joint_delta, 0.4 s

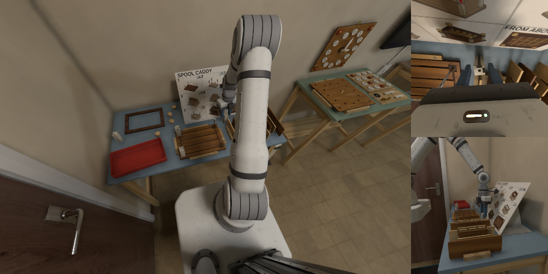R joints 16 39 106 0 35 -25, 562 -147 68, -1 0 -100, 17 -99 0, 40. Torso joints 538. Base. Camera -7 132 738, 54 -15 -83, -26 -97 0

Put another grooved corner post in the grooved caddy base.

R500513501500485500500 B500500500
